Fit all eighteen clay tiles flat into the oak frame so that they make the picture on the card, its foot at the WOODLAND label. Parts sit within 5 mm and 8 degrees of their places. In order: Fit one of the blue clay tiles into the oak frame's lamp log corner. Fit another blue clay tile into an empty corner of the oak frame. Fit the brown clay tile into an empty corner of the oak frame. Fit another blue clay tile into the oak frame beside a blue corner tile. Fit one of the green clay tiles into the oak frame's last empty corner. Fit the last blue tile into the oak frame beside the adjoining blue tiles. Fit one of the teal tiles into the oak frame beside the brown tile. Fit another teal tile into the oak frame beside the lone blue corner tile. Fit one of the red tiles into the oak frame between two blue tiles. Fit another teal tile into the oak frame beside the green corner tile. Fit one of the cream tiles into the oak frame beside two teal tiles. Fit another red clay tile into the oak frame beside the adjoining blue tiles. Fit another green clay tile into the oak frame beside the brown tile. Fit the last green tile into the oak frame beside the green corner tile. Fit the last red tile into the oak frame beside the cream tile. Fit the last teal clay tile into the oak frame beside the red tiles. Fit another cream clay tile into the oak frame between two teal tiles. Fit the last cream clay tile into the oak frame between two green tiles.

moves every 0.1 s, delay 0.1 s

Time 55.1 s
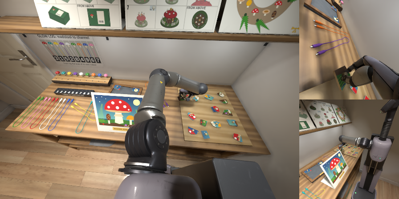C553 R560653372500600500444500583002t512529605i513549606m506538554r492535549e512575339 E415552

R420499499500471500500e469458499
R420498499500471500500
R419498499500471500500
R419498499500470500500
R419499500499470500500
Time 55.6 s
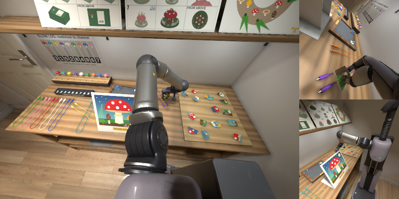C553 R527653372501600500416500554002t512529605i513549606m506538554r492535548e500559338 E415552

R420499500499471500500e480477492
R420499500499471501500
R420500499500471501500
R420501499500471501500
R422503499500472500500
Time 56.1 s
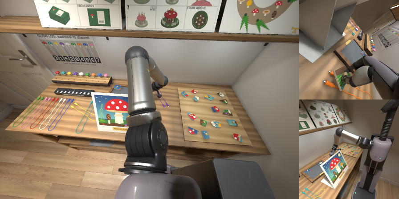C553 R494654372500600500401500514002t512529605i513549606m506538554r492535548e491552334 E415552

R425506499500474500500e487504499
R436510500500477500500e490510501
R449513500501482501500
R468515499501488501500
R482513499
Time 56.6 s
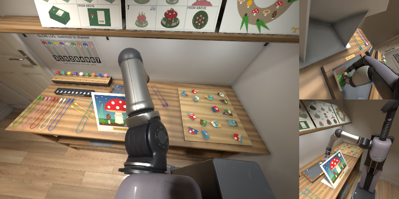C553 R469658371500600500401500483002t512529605i513549606m506538554r492535548e487555334 E415552

R493509499
hold
R500501499500500500500
R500499499
R500499499
hold
R500501499500499501500
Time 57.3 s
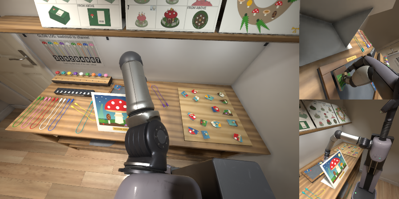C553 R468661371500600500402500481002t512529605i513549606m506538554r492535548e487557335 E415552

R500505499498499502500
R501507499498498503500
R502506498
R502504497
R502502496
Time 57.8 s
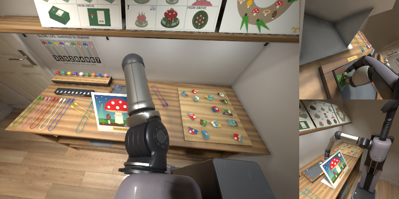C553 R468663371497600498402497479002t512529605i513549606m506538554r492535548e489560336 E415552

R501502497t501504499i501495499
R500502498t499500500i500499500
Rt500498500i500501500
Rt500497500i500503500
Rt500496500i499504500
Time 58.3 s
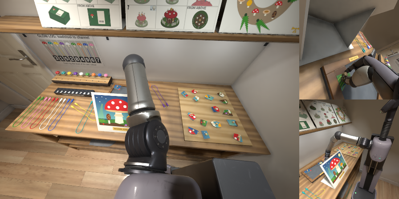C553 R468664371497600498402497479004t512527605i513551606m506538554r492535548e489561336 E415552

Rt500495500i499505500m500500502r500500502
Ri500503499m500499504r500499504
Rt501496500m500500504r500499505
Rt501496500m500499505r500499504
Rm500500504r500500503
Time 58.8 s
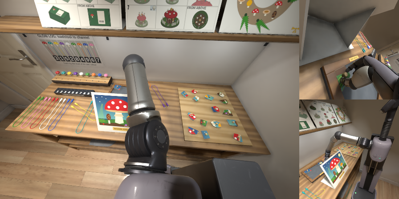C553 R468664371497600498402497479010t513523604i513555605m506537559r492534553e489561336 E415552

R501500499m500499503
Rm500500502
Rt500499500
hold
hold
R500492499t500500501
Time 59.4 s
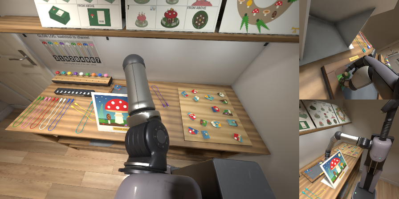C553 R468664371497600498402497479011t513522604i513555605m506537562r492534555e489561336 E415552

R501483498500501500500
R506475498500503500500t500501500
R515473497500505500500t500502500
R531477494500510500500e503479494
R547483491500516499500e509481496
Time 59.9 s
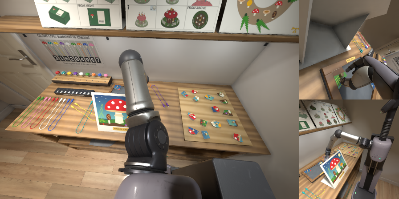C553 R473656370497600498401497485010t513523605i513555605m506537562r492534555e487554334 E415552

R562490485500522499500
R571495479500525499500
R574498471501527499500
R574499465501528499500
R571500458500528499500
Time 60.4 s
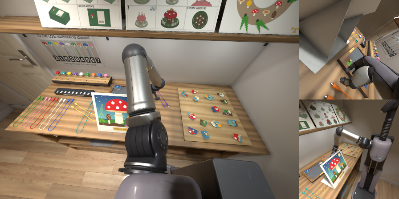C553 R501654362498600500402498519010t513524605i513555605m506537562r492534555e492550334 E415552

R567500453500528498500e517509505
R561502448500528498500
R554504446500527498500
R544506450500523499500
R533508459499518499500
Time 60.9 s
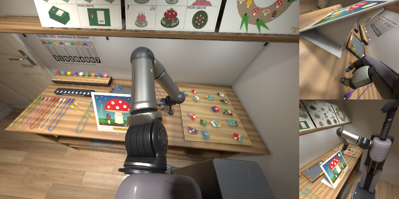C553 R526654342499600501417499556010t513524605i513555605m506537562r492534555e499556337 E415552

R520508472499511499500
R510508484499506499500
R504505493
hold
hold
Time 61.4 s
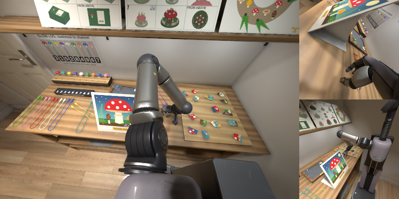C553 R532657334500600500423500564010t513524605i513555605m506537562r492534555e503561338 E415552

R499500499
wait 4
R498499500
hold
hold
R499499499
hold
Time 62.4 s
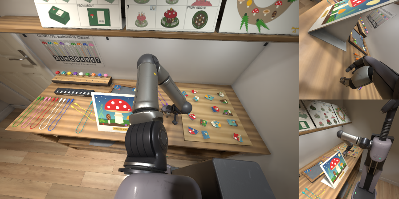C553 R531657335500600499423500564010t513524605i513555605m506537562r492534555e503561338 E415552

hold
B497501500
B490504500
B478508500
B466513500
B455516500
B447520499
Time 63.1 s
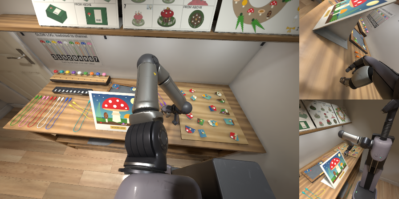C553 R532657334501600499423501564010t513524605i513555605m506537562r492534555e506561336 E415552

B441522499
B437524499
B435524500
B436524499
B439522499
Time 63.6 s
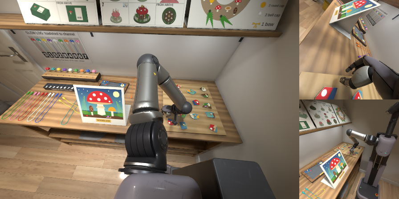C553 R531657335500600500423500564010t513524605i513555605m506537562r492534555e506561337 E415552

B445520499
B453517500
B462514500
B473510500
B485506500
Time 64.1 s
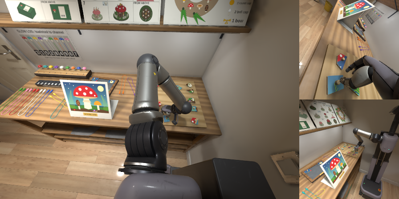C552 R531657335500600500423500564010t513524605i513555605m506537562r492534555e503561338 E415552

hold
hold
hold
hold
hold
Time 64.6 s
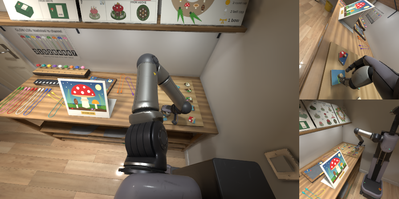C553 R531657334500600499423501564010t513524605i513555605m506537562r492534555e503561338 E415552

hold
hold
hold
R497505501
R495511502
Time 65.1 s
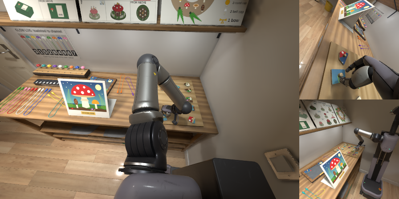C553 R531657334500600499423501564010t513524605i513555605m506537562r492534555e503561338 E415552

R495514502
R496513501t500505500i500497500
R498511500t500506500i500496500
R499509499t500506500i500496500
Rt499502500i500495500
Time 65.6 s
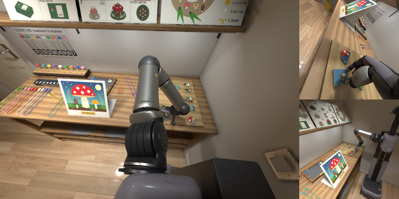C553 R530663335500600499423500564004t513528605i513552605m506537562r492534555e504564339 E415552

R499503499t500499499
Rt500504499i500497499
Rt501510497i501494497m500500498r500500498
Ri501495498m500500497
R500498499i501494498r500500498
R499491500t501508498m500500497r500500498e492496500
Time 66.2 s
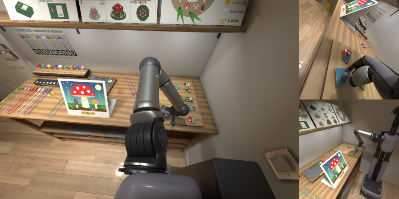C553 R530664335500600499423500564001t513530604i513550605m506537560r492534553e505565339 E415552

R499482500r500500498
R500475503500503500500t501507498m500500497r500500498
R502473506500508500500
R505477515500516500500m500500497r500500498
R507483523500524500500
